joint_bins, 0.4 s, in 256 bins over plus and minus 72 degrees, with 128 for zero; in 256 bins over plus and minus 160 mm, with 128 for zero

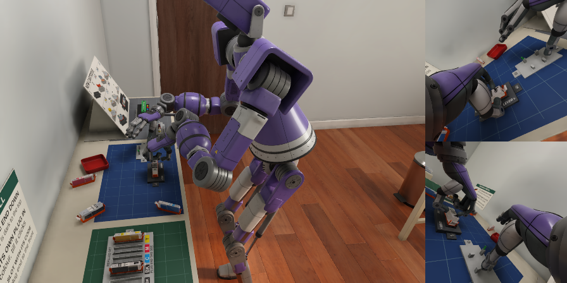R joints 11 19 9 102 91 -58 -75, 435 -165 73, 41 50 -77, 49 59 64, 96, tips 15 -12 123, 21 106 124, 4 106 125, -13 107 122. L joints 51 17 -77 114 -5 -96 78, 373 -38 39, 5 0 -100, -100 -2 -5, 14, tips 18 -26 106, 17 -67 108, 6 -43 74, -10 -40 66. Torso joints 479. Base. Camera 360 1001 773, -16 -84 -52, -98 17 4

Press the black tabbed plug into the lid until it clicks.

128 128 128 128 128 128 128 255 128 128 128 128 128 128 128 128 128 128 128 128 129 128 130 126 130 130 127 37 128 128 128 128 128 128 128 128 128 128 128 128 128 128 128 128
